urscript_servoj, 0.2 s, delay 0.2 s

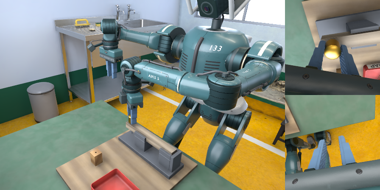R joints 101 73 -81 124 -76 104 -126, 345 -297 216, 0 0 -100, -1 -100 0, 25. L joints 91 2 -90 85 90 -90 -120, 417 -77 121, 0 0 -100, 39 92 0, 29. Torso joints 249. Base. Camera 851 422 563, -62 -64 -46, -72 69 2
servoj([1.7567, 1.2736, -1.4126, 2.1728, -1.3280, 1.8111, -2.1989]) # right
rq_move(196) # right
servoj([1.5808, 0.0270, -1.5666, 1.4768, 1.5769, -1.5789, -2.0874]) # left
rq_move(187) # left
set_torso([0.249])
set_base([0.000, 0.000, 0.0000])

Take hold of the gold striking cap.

servoj([1.5788, 0.0260, -1.5643, 1.4760, 1.5743, -1.5819, -2.6967]) # left
rq_move(152) # left
set_base([0.000, 0.000, 0.0001])
